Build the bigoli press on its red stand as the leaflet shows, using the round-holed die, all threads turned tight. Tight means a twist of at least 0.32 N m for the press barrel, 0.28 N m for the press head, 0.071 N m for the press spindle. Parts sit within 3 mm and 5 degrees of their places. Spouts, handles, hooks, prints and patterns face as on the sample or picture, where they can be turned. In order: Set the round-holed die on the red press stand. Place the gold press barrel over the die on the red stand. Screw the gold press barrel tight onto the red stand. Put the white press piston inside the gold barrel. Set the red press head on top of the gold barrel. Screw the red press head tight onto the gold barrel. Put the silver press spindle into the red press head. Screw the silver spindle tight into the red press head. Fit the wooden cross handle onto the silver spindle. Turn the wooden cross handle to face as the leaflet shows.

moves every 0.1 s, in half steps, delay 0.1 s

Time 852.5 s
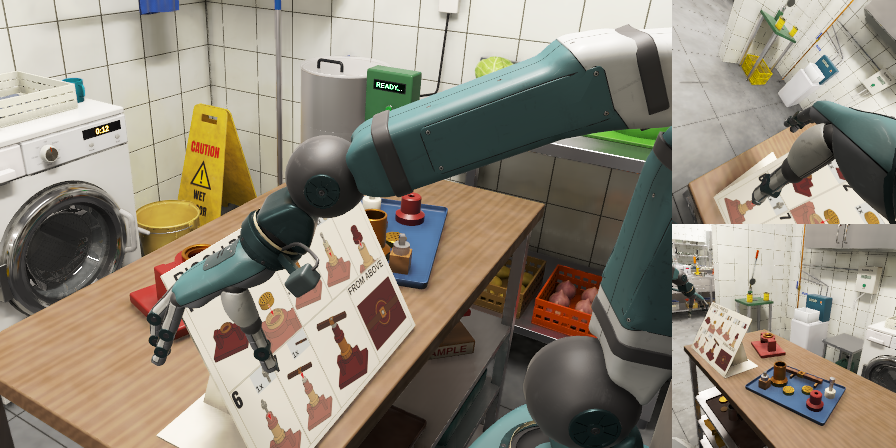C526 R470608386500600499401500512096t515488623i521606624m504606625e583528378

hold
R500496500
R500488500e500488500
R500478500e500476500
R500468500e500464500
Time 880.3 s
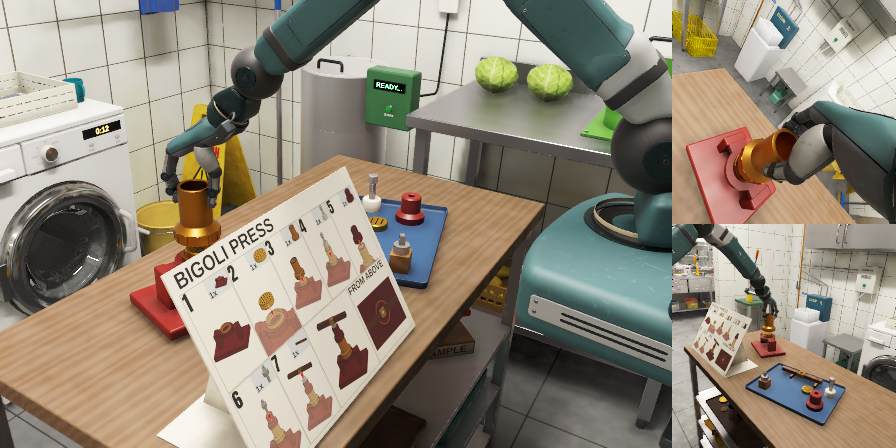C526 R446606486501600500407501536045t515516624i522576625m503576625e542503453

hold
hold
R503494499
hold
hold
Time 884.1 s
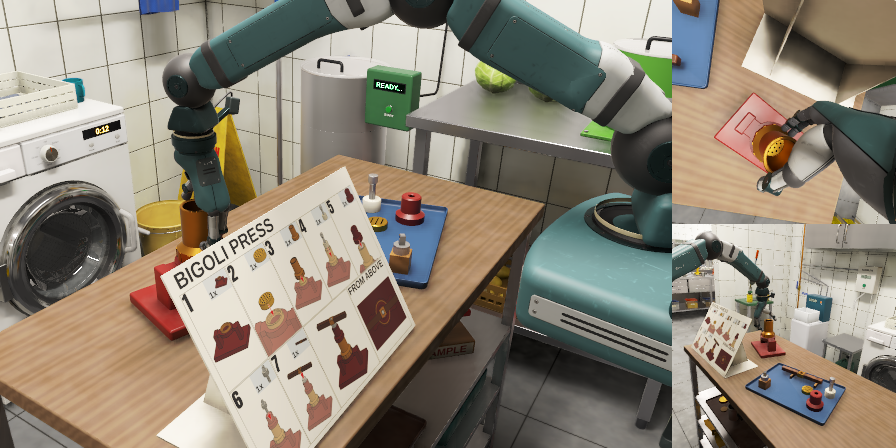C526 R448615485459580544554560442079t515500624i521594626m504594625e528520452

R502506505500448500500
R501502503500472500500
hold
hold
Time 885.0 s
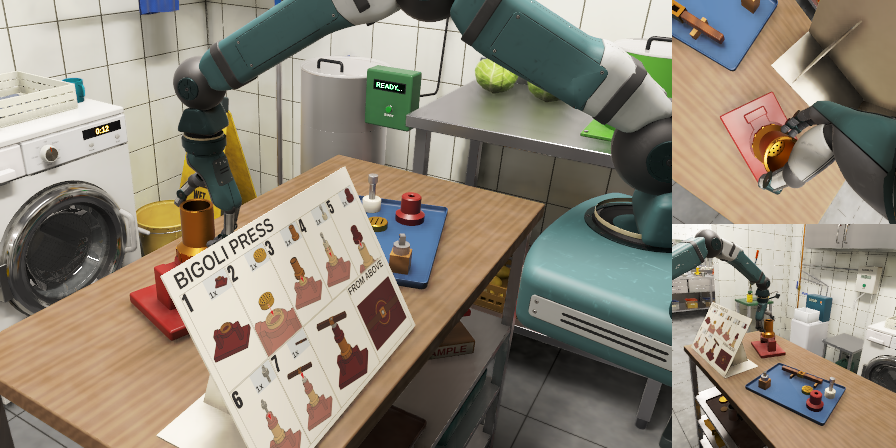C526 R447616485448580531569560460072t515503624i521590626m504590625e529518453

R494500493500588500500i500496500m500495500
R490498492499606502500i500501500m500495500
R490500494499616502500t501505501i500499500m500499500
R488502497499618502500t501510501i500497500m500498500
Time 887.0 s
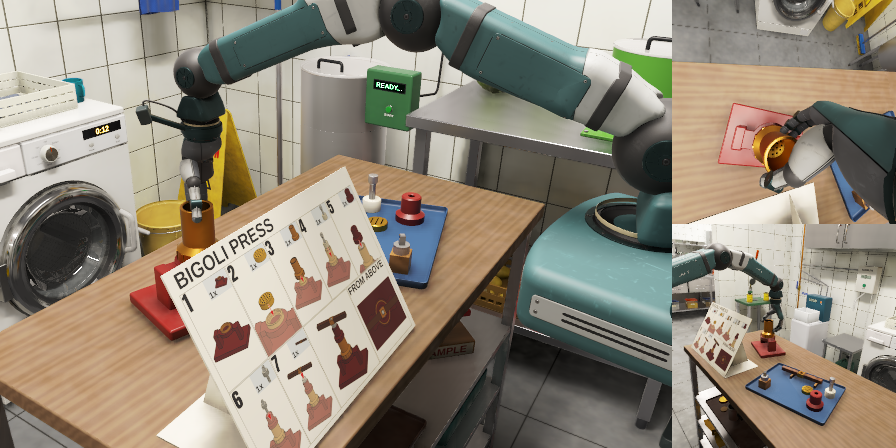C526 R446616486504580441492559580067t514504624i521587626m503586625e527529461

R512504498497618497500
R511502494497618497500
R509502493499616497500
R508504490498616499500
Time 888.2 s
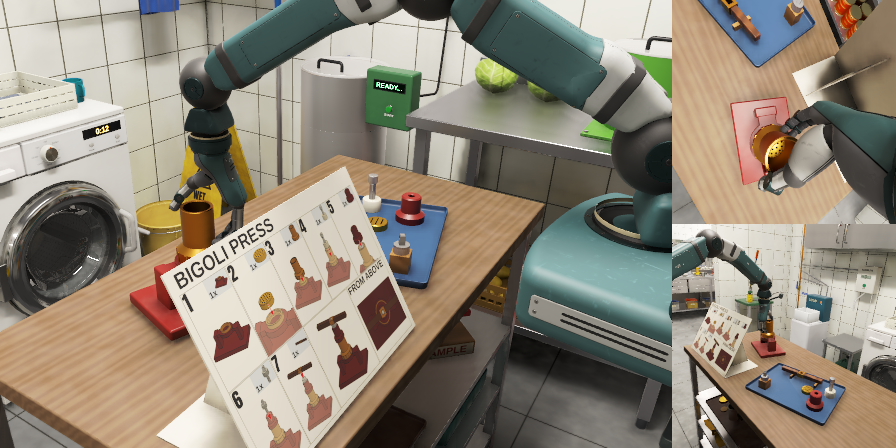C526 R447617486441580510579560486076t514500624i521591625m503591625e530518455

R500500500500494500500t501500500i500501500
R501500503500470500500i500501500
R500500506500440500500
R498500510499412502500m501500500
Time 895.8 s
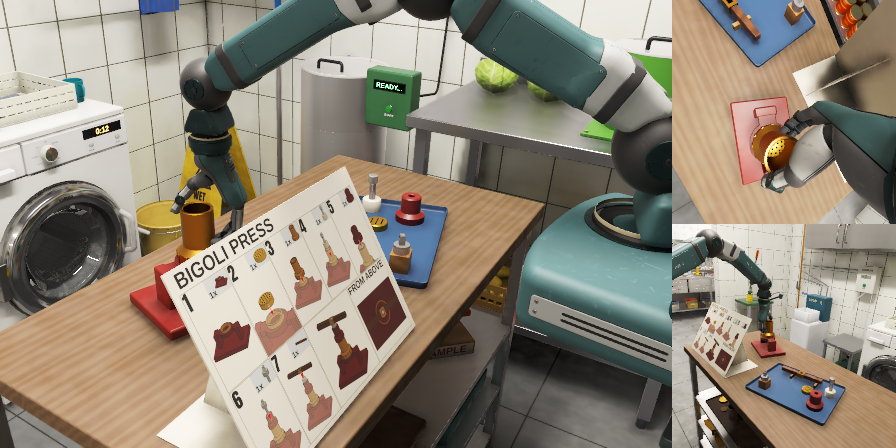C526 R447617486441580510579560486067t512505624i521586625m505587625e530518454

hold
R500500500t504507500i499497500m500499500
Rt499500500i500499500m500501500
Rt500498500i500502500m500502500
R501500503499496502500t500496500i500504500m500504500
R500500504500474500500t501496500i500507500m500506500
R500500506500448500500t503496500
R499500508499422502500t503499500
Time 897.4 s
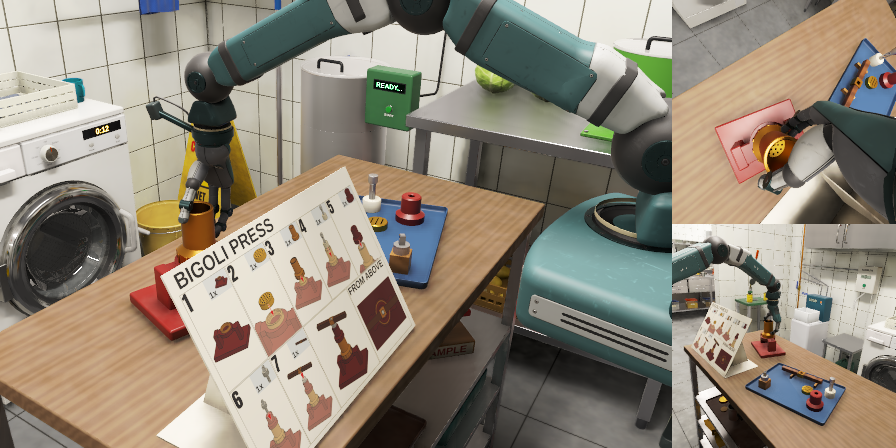C526 R447618486479580444528560575072t515503624i521590625m504590625e529524460

Ri501500500m500495500
Rt499506500i500499500m501500500
Rt500513500i500497500m500500499
Rt500518499i500492500m500498499
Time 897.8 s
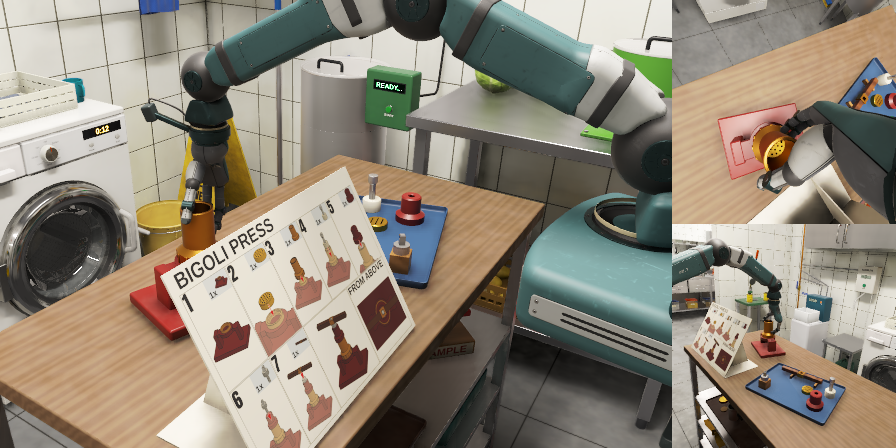C526 R447617486486580442519560578071t516502625i521588625m504587626e528525461

Rm500496499
Ri500492500
Rm500495500
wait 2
R502502501500514500500
R506502500500538500500
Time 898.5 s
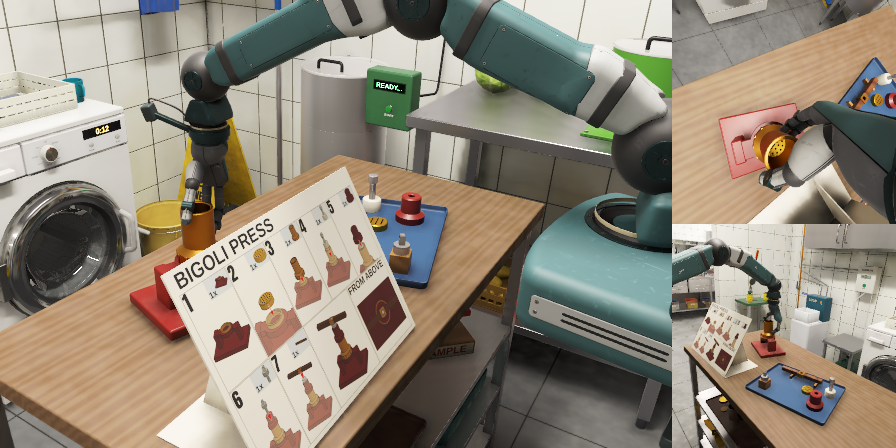C526 R447617486485580442519560578067t516506624i521588625m504588625e528525461

R509500499500558500500
R510500497498572499500
R508502497499578497500t506514500
R508502497499578497500t509514500i497492500
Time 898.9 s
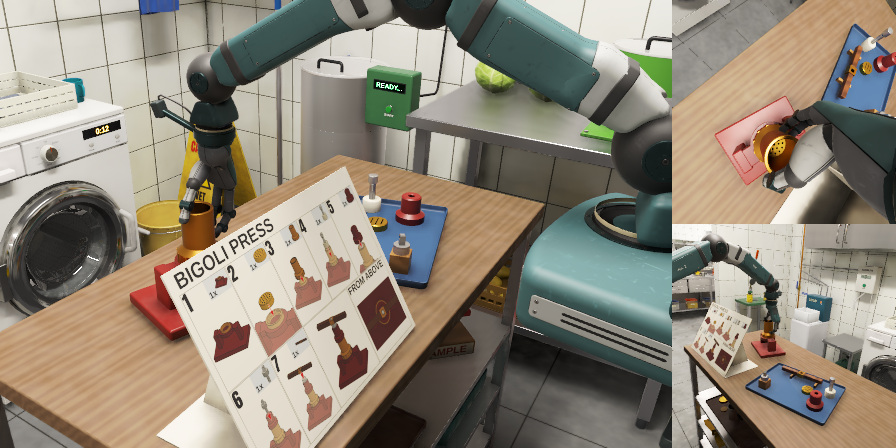C526 R447617486465580451545560566067t510506624i524587625m504588625e530521459

R506502496499576497500t512514501
R503502497499578497500
R501502496499580497500t515514500i497492500m500498500
R501504496499578497500
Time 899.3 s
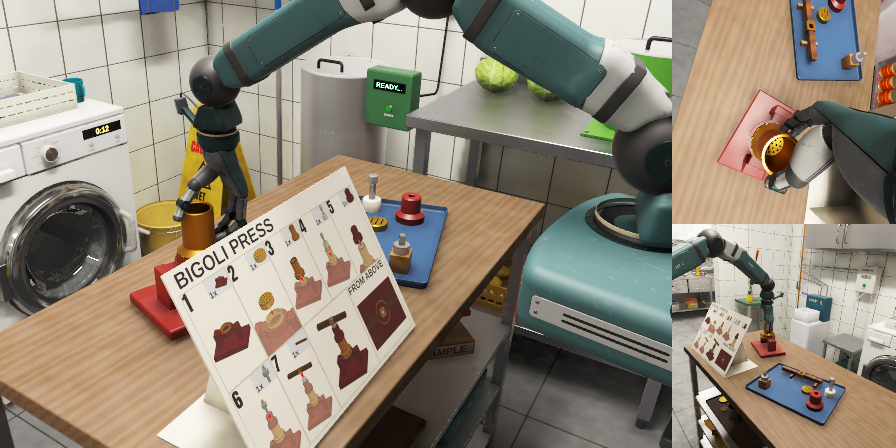C526 R448617485444580476573561532066t510506624i522587625m504586625e531518457

R501504496500572500500
R501504496500560500500
R501504498500540500500
R501504503500520500500
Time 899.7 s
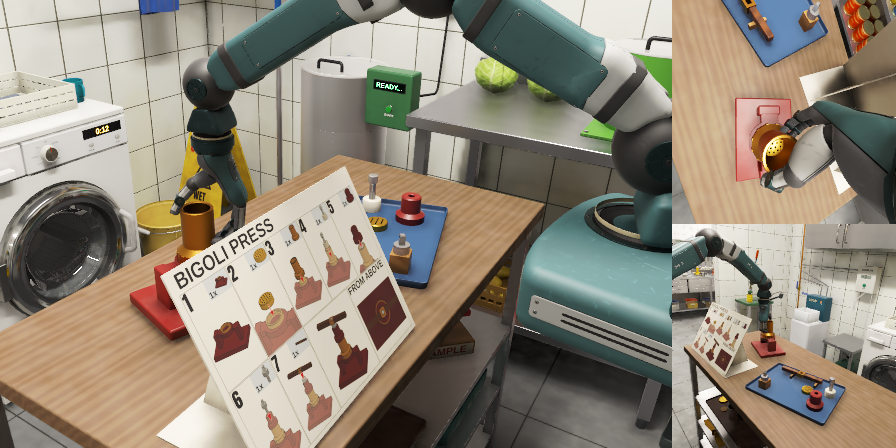C526 R447617485440580505580560494066t513505624i521587625m504586625e530518455

hold
hold
hold
hold
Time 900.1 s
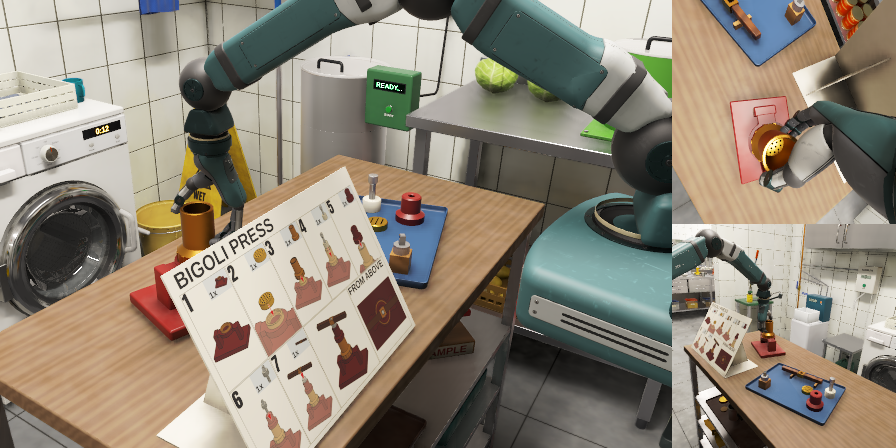C526 R447617485441580510579560487066t515505624i521587625m504586625e530518454

R502502505t504507500i499496500m500499500
R502500505t499500500i500500501m499500500
Rt500498500i500502500m500502500
R501500503499498502500t500496500i500504500m500505500
R500502504499480502500t501495500i500507499m501508500
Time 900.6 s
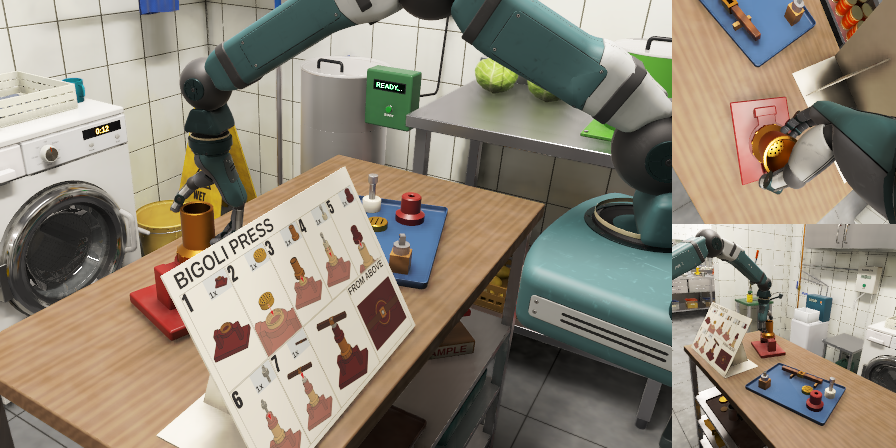C526 R448617486441580510579560487070t514503624i520589626m503587625e530518454

R500502506500458500500i501505500
R500500506500440500500t500498500i501502500
R498500506500434500500t500507500i501494500m500495500
R499500504499446502500i500494500m500495500
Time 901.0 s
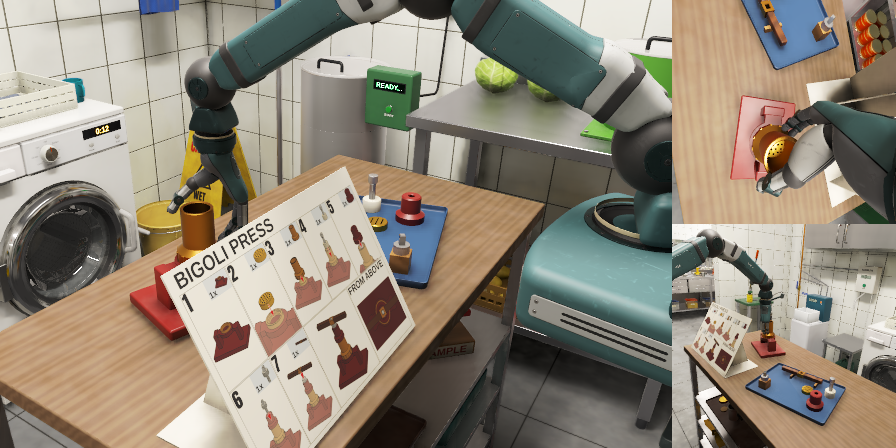C526 R448617486441580490579560513080t515499624i521594625m504593625e530518456

R499500504500462500500t500507500i500495500m500495500
R499500502500480500500t500501500i500494500m500495500
Ri500499500m500495500
R502500501t499504500i500499500m501500500
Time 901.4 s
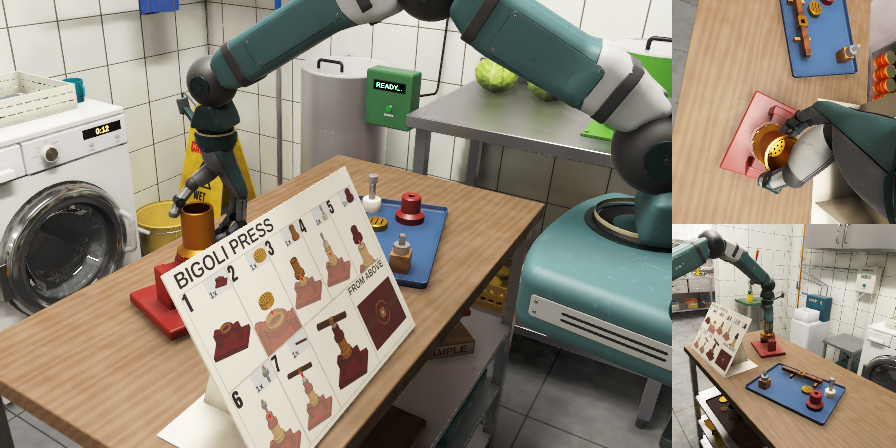C526 R447618486445580476574560531069t516503624i521588625m504587625e530519457

Rt499512501i500496501m500499500
Rt499519500i500491500m500497500
Rt499522499i499488499m500494499
Ri499488499
hold
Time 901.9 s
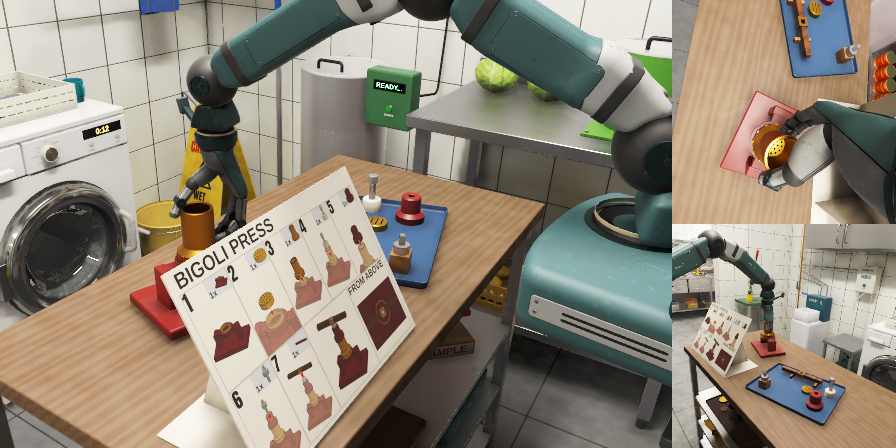C526 R447617486445580476574560531066t517506624i521587625m504587625e530519457

R502502501501504503500t499519499
R503502499501522503500
R504502495500542500500
R505502493500558500500
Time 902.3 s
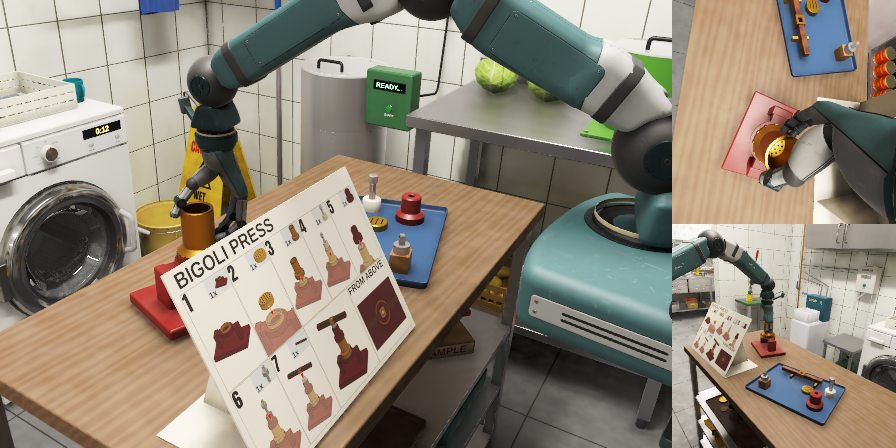C526 R447617486443580480575560527066t515506624i521587625m504588625e531519457

R503502493500564500500t505519499m500493500
R503502493500556500500t509519499
R501502496501544503500t513519500
R502504501501526503500
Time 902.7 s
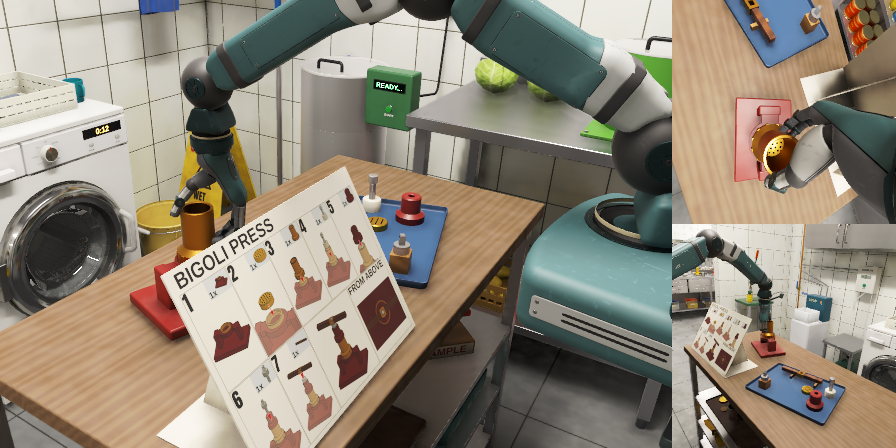C526 R447617485441581503580559496064t508507624i523586625m504586625e530518455

Rt516519500i497489500m499496500
hold
Rt517520499
hold
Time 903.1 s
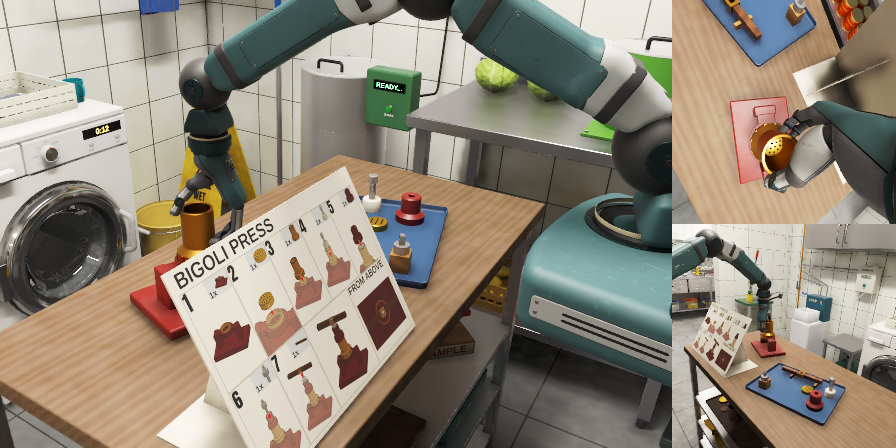C526 R447617485441580509579559488064t508507624i523586625m503585625e530518454

hold
R502502505t508510501i498494500m500499500
R502498507t499500500i500499500m501500500
R505482510501494503500t499498500i500502500m500502500
R510464519501482503500t500496500i500504500m500504500
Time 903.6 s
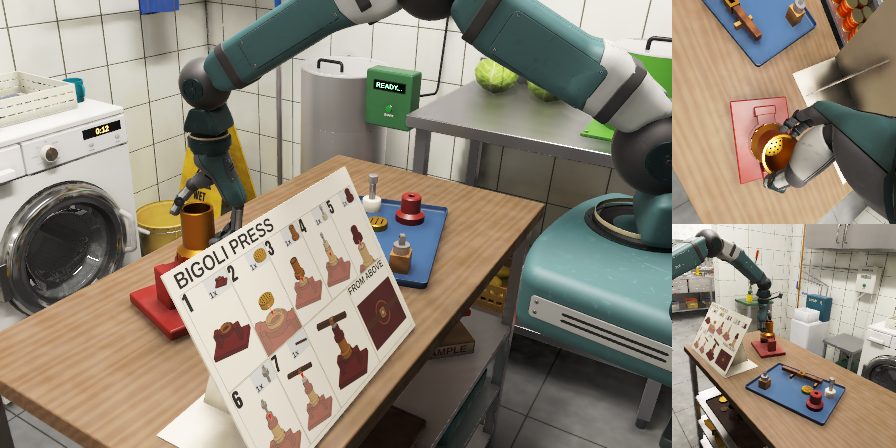C526 R447617485441580509580559488065t508506624i523586625m503585625e530518454

R528448539499468502500t502493500i500508500m500508500
R545444561500458500500t507506500i498493500m501494500
R561456584500450500500t507511500i498487500m501488500
R573474599500448500500i498488500
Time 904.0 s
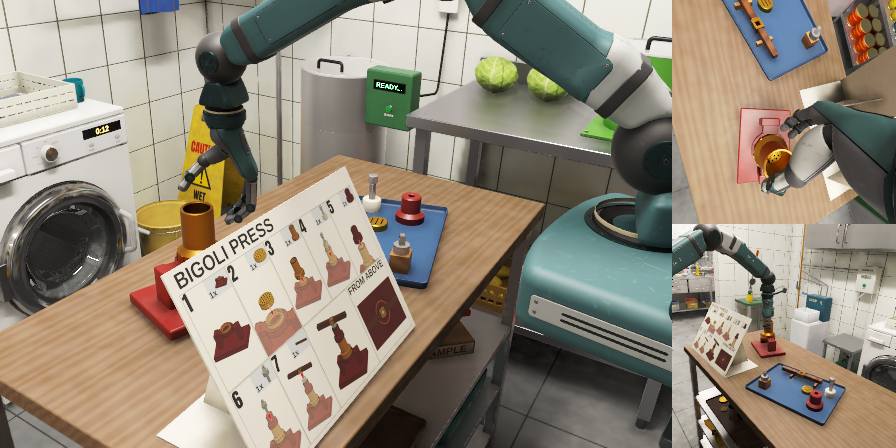C526 R453607492440580496580560505073t511502624i523591625m503590626e536512457

R579490606503446503500t502512500i499488500m500488500
R581500607506446507500t500511500i500489500m500490500
R581506605513446511500t500510500i500495500m500495500
R580512602518446514500t500501500i500499500
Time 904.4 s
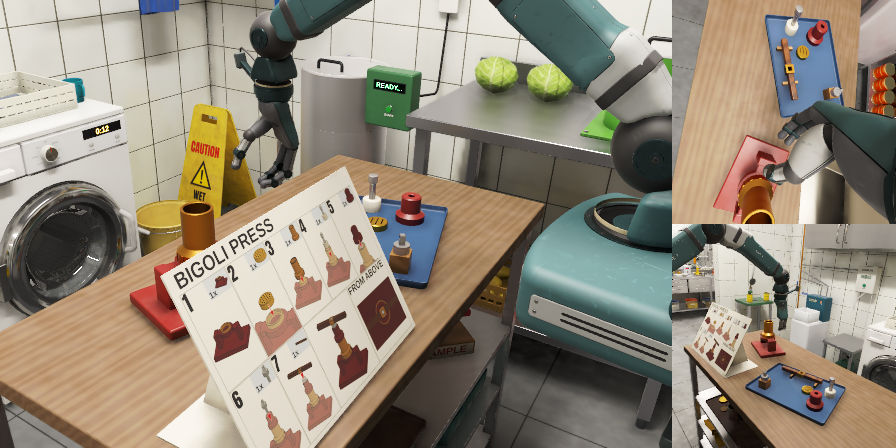C526 R469604513444579475570561536040t515518624i521573626m504573626e546507467

R580516602523446513500t500502499i500496499m500497499
R580520602528446511500t500502500i500497500m500498500
R580522602535446509500t500503500m500498500
R579522600539444505500t500500501i500501500
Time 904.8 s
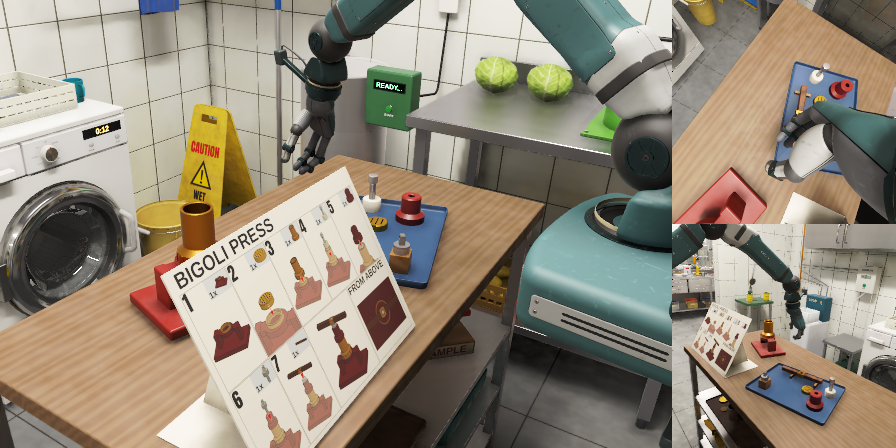C526 R486607534449579466544558569032t515522624i521569625m504569625e555504475

R580526598543444500500t500505499i500496499m500497499
R580530598545446494500t500502500i501500500m500499500
R578532597546446488500t500505499i500497499m500499499
R575534594544448481500t500499501i500502501m500502501
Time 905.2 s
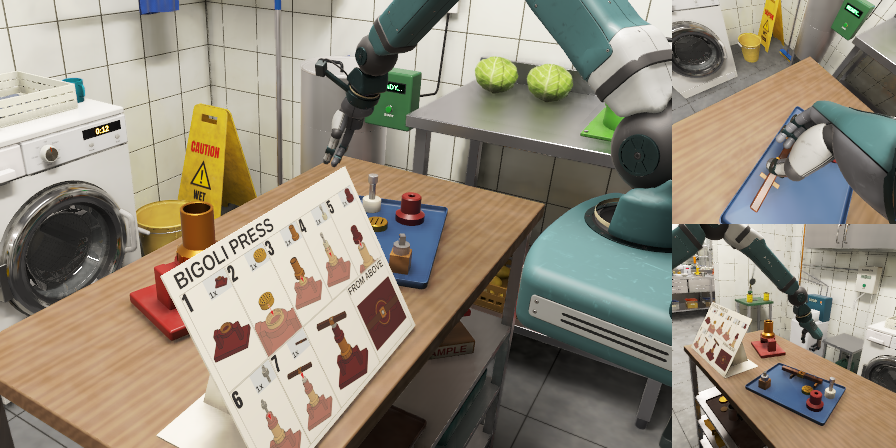C526 R503613555462589473510533594027t515525624i521567625m504567625e563505483

R571536588541450477500
R565538581536454473500
R555536569527460474500
R545534556520468476500
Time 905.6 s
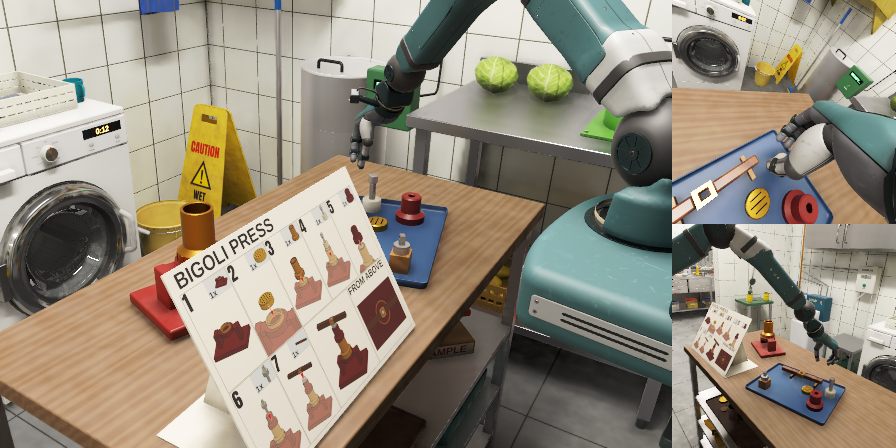C526 R518621574484598491477506597029t515525625i521569626m504569626e568512492

R530528538514476482500
R517522522507484488500
R507512509
R504504501501498498500
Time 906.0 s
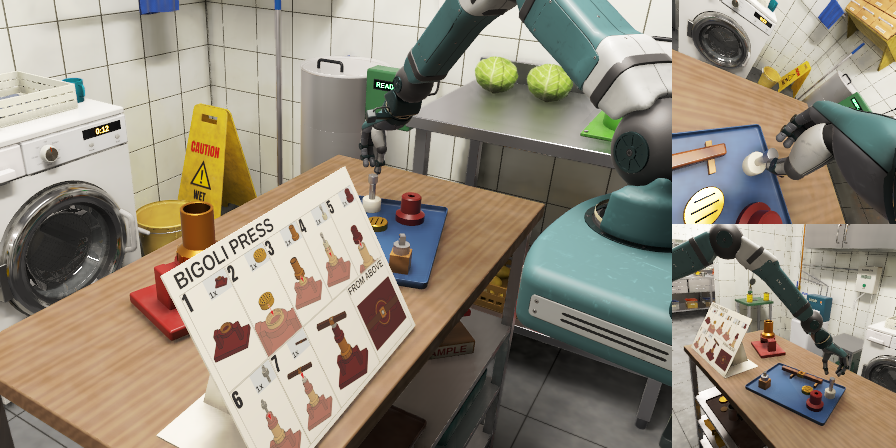C526 R525627583499600499460500592030t515524625i521569626m504569626e569518497

hold
hold
R500500500
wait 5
R498502499
hold
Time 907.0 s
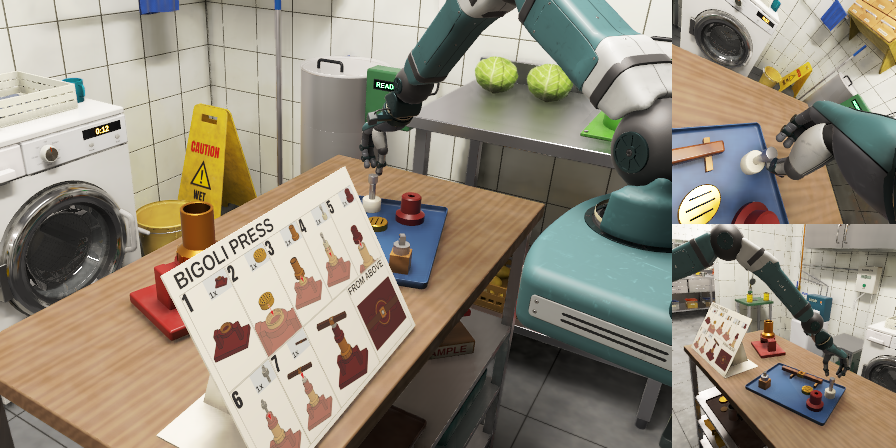C526 R526628584500600500459500591030t515524625i521569626m504569626e569518497

hold
hold
R500512500
R497524501t500506500i500493500m500494500
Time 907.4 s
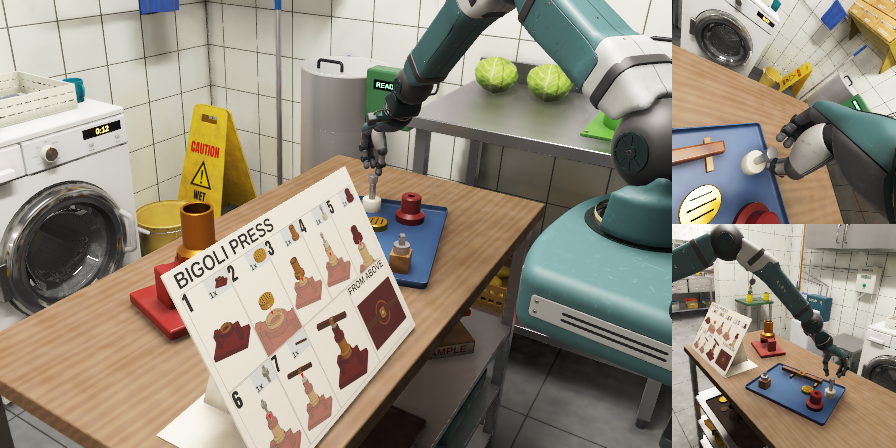C526 R525628583500600500459500591030t515524625i521569626m504569626e569519497

R497528501
R500522500t500506500i500493500m500494500
R500512500t500505499i500493499m500494499
R500504500t500503500i500498500m500494500
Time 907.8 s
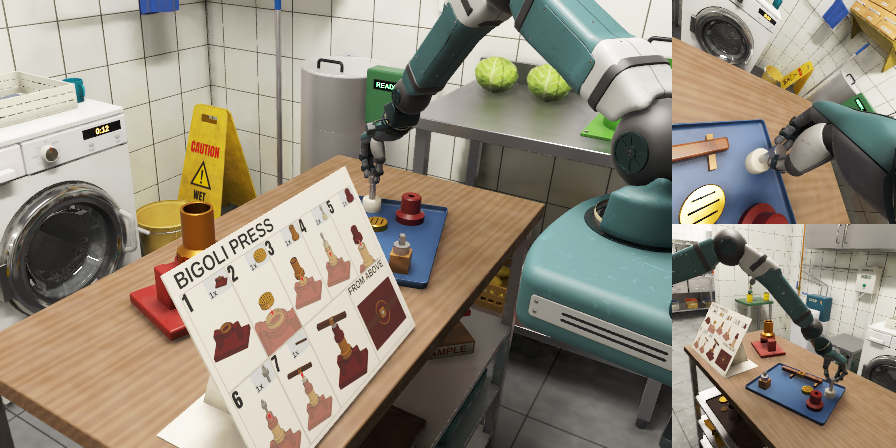C526 R525633584500600500459500591018t515530625i521562626m504563626e568522499

Rt500504499i500496499m500498499
Rt501512496i499492497m500497498
Rt502519493i499487495m500495497
Ri499488496
Rt501517495
hold
R500496500
R500480500
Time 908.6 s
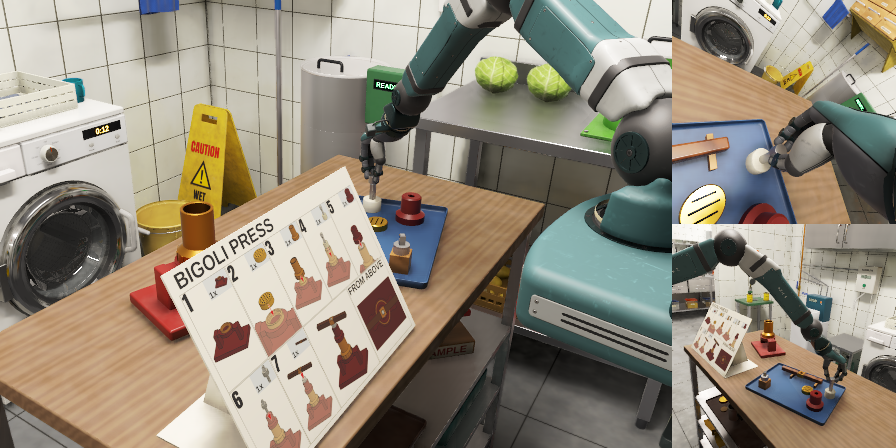C526 R525633584500600500459500591014t515532624i521560626m504561625e568522499

R499460497t502518494i499488495
R492448488502498501500t502519493i499487495m501494497
R480446475500494500500
R462446455500490500500
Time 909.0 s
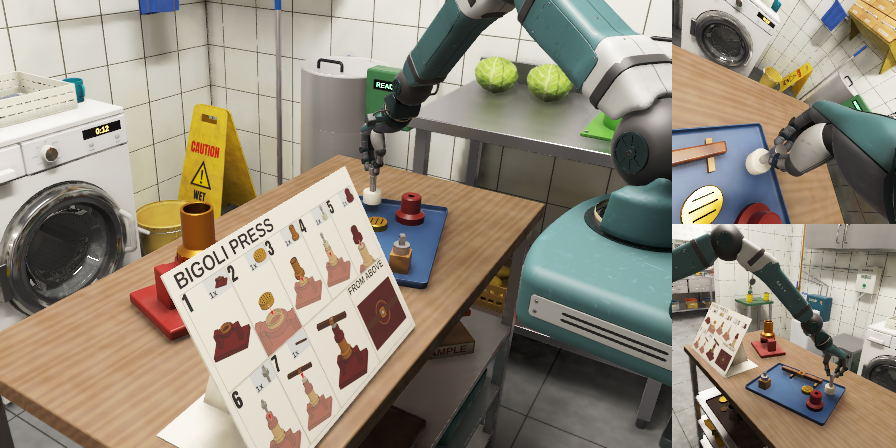C526 R525627583500600500458500591014t515532624i521560625m504561625e569518496

R450442437500486500500
R441442425500486500500
R438444422498484499500
R435448421498484499500
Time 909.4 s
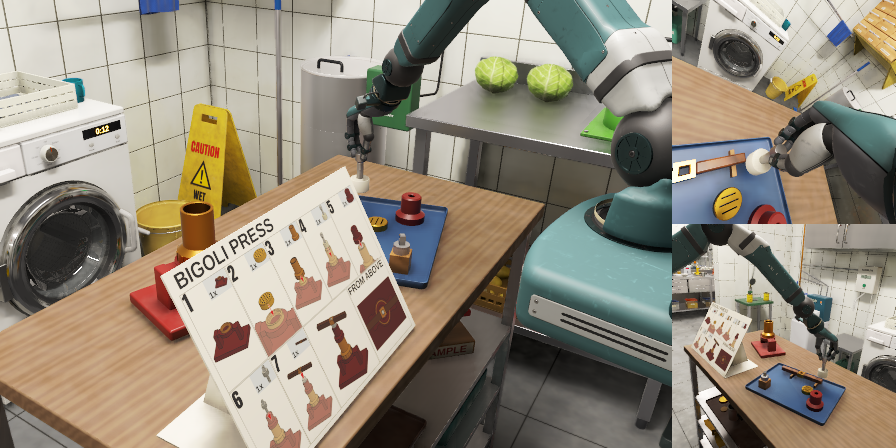C526 R515615571500600501451499587014t515532624i522560625m504561625e567507487

R433450420498482499500
R433452418500482500500
R433454418500482500500
R432456417500482500500
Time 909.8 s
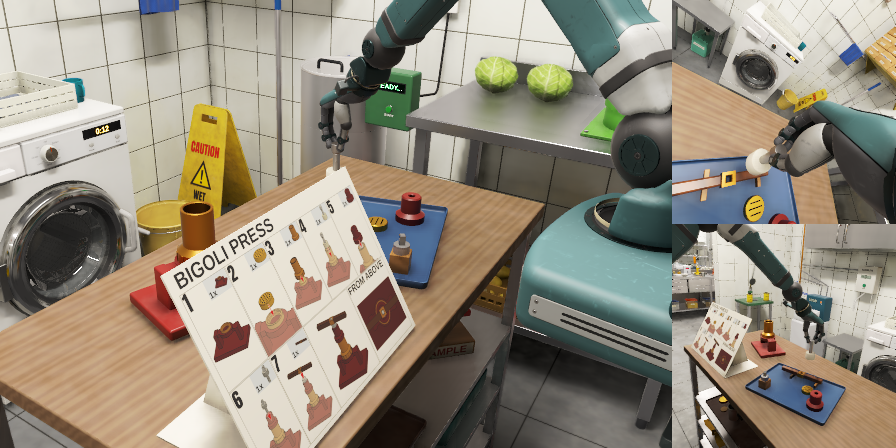C526 R502605554500600500440500580014t515532624i522560625m504561625e564499477

R432458417498482499500
R432458415498482499500
R430460415500480500500
R429464412500480500500
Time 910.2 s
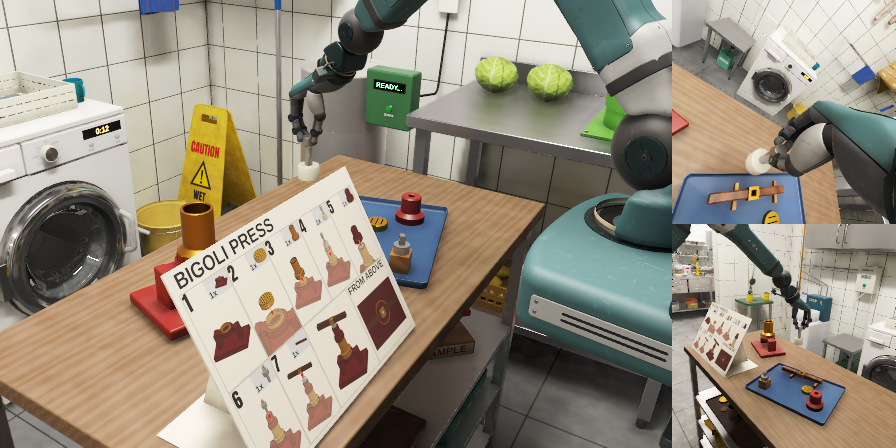C526 R488596537500600500430500571014t515532624i522560625m504561625e563494467

R429466412500480500500
R429468412500480500500
R429470412500480500500
R429474412500480500500
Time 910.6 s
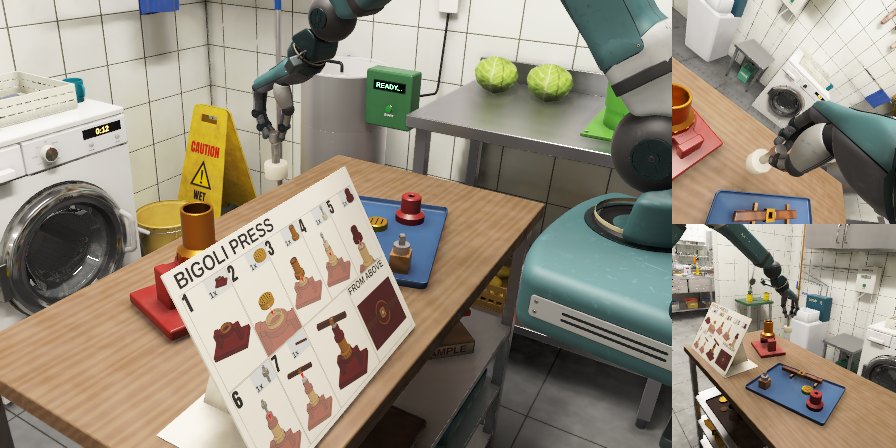C526 R472588517500600500418500558014t515532624i522560625m504561625e559491458

R430478410500480500500
R428482409499480502500
R430486410498482499500
R435494419498484499500
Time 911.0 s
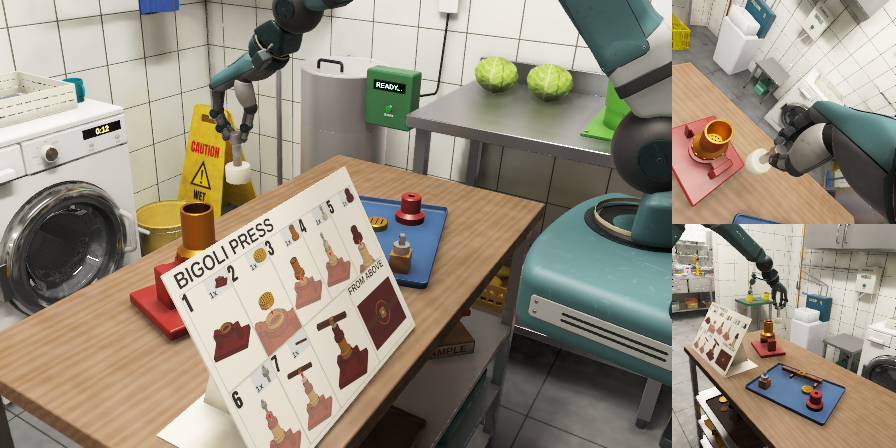C526 R459584501500600500412500547014t515532624i522560625m504561625e556492453

R446500429500486500500
R460506448499490502500
R475506466499494502500
R487504484
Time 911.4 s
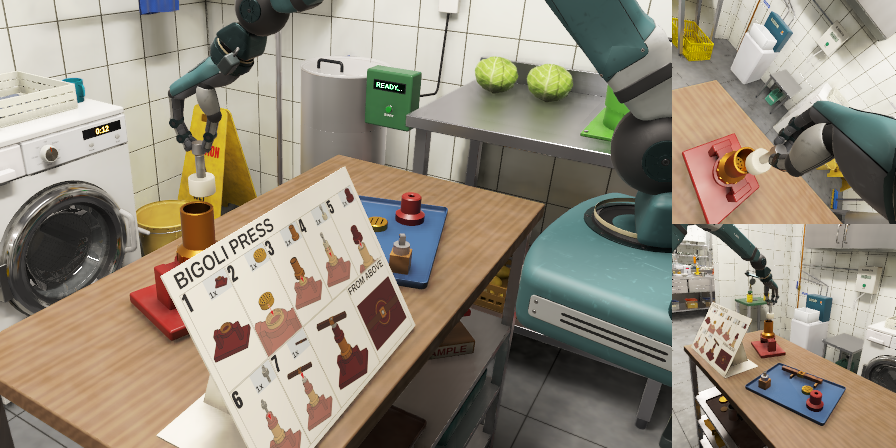C526 R448584487501600500407501537014t515532624i522560625m504561625e550494450

R496500494500498500500
hold
hold
hold
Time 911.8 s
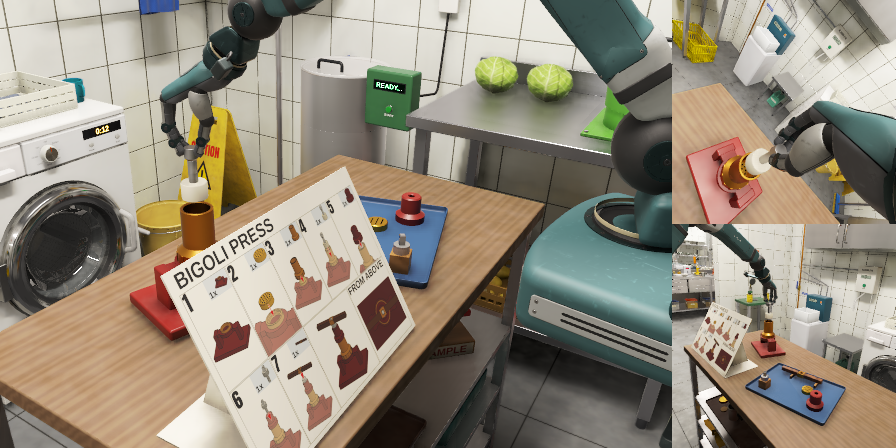C526 R446584485500600500407501536014t515532624i522560625m504561625e549495449

hold
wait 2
R504512501501500503500
R504524500
R504530500
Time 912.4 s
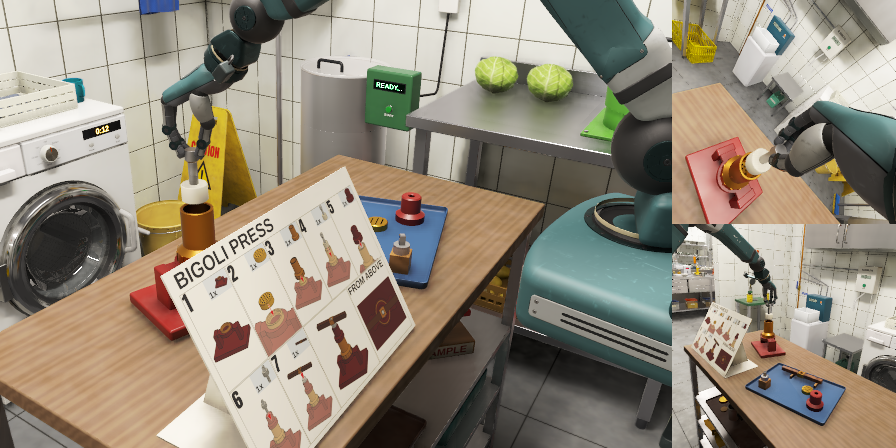C526 R447586485500600500407500536014t515532624i522560625m504561625e549495449

R502530501499500502500
R502540501
R500550500
R500556500500500500500
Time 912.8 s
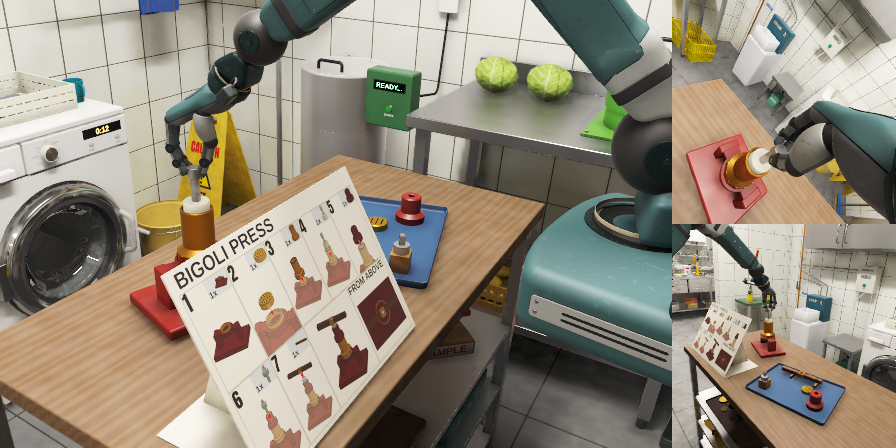C526 R447594485499600500407499536014t515532624i522560625m504561625e547497450

R500558500t503519494
R502550501
R502538501
R500520500
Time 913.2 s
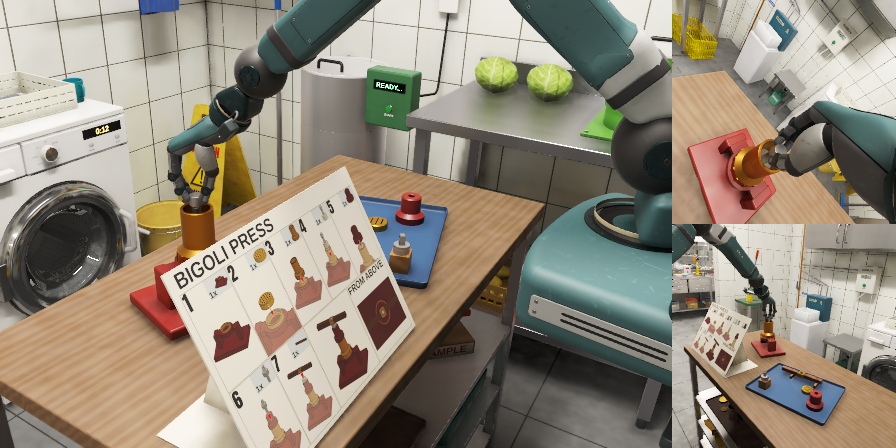C526 R447605485499600500407499536014t516532624i522560625m504561625e543501452

hold
R500500500
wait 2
Rt501510497i499493498m500497499
R500496500t500499500i500499500m500499500
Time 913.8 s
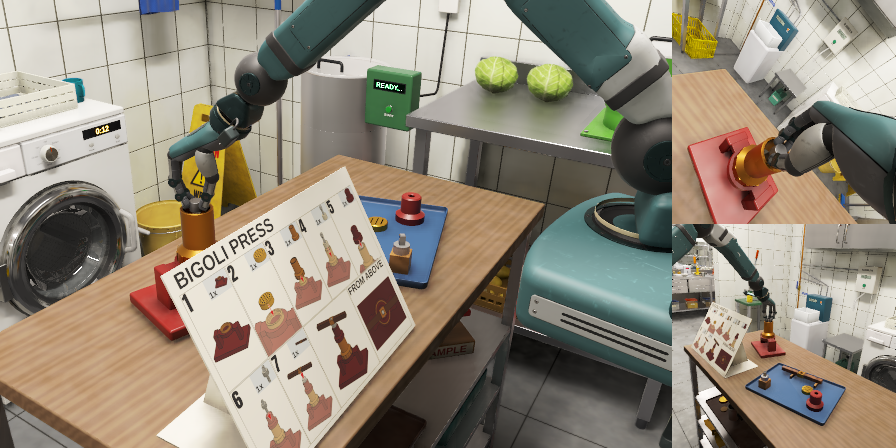C526 R447607485499600500407499536014t516532624i522560625m504561625e542502452

R500480500t500498500i500502500m500502500
R503464503t500496500i500504500m500504500
R516464513500504500500t500491500i500512500m500511500
R532476528500508500500t500483500i500519500m500517500
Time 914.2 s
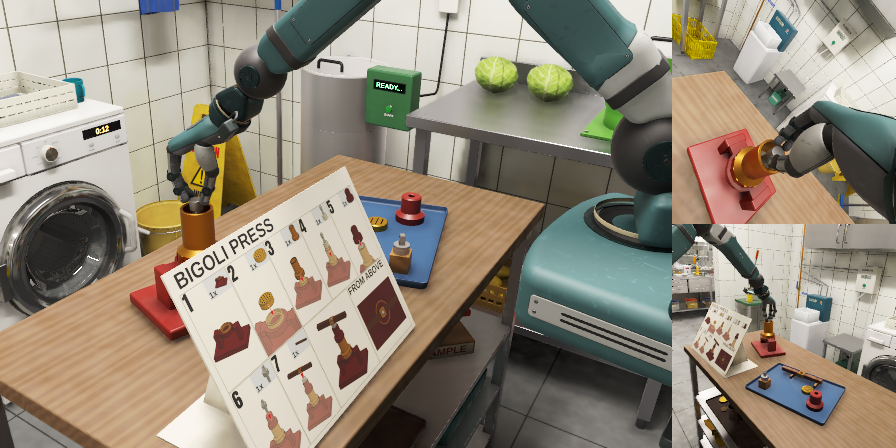C526 R447603485499600500407499536019t515529624i522562626m504563625e543501452

R553488547500512500500t500486500
R574500563500516500500t500492500
R585508572500518500500i500502500
R586512577500520500500
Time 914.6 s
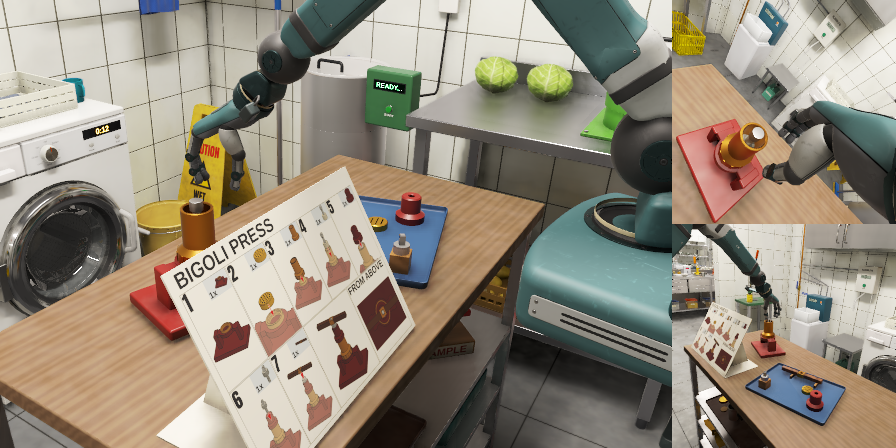C526 R457600494498600500410498544051t515514624i522580626m504580625e550496454

R586516577501520498500
R586518577499520497500
R588520577501520498500
R588522578501522498500
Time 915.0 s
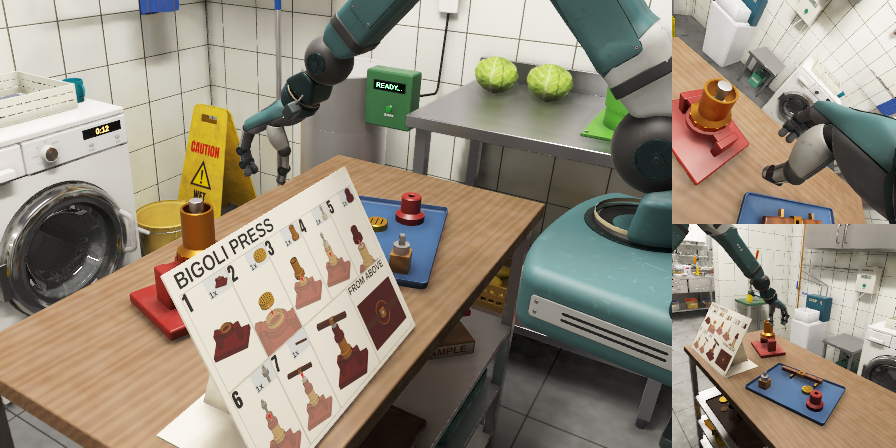C526 R475603509499600500417499556052t515513624i522580626m504580625e557493459

R588522578500522500500
R588524578500522500500
R588526578501522498500
R586528577501522498500
